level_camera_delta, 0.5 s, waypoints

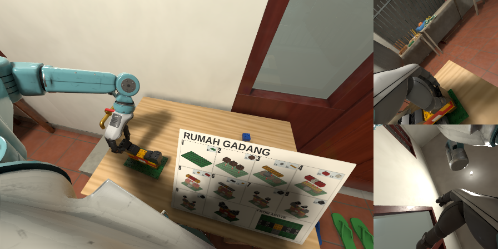R 356 156 70, 24 -38 89, -68 -72 -12, 96, tips 15 -12 123, 21 106 124, 4 106 125. L -236 474 288, 0 100 0, 36 0 93, 27, tips 15 -25 125, 20 -68 125, 3 -68 125. Base. Head 29 52. Camera 586, 0 78 62, 100 0 0

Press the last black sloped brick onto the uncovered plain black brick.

R500500500t500500500i500500500m500500500 L500483499500500500516t500511500i500490500m500490500 B500500500
